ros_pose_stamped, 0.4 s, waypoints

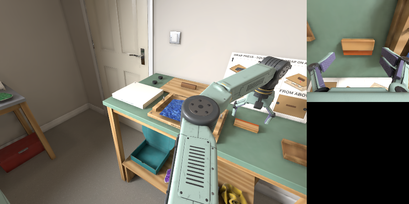R 909 -24 53, 14 0 -99, 0 100 0, 116. Base. Head 34 31. Camera 230 50 454, 71 48 -52, 56 -83 0
pose: {position: {x: 0.9088, y: -0.0245, z: 0.0534}, orientation: {x: 0.002, y: 0.997, z: 0.001, w: 0.072}}
gripper: {position: 0.1158}
base: {forward: 0.0000, left: 0.0000, turn_left: 0.000}
head: {pan: 0.595, tilt: 0.547}

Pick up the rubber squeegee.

pose: {position: {x: 0.9081, y: -0.0242, z: 0.0131}, orientation: {x: 0.002, y: 0.998, z: -0.002, w: 0.069}}
gripper: {position: 0.1152}
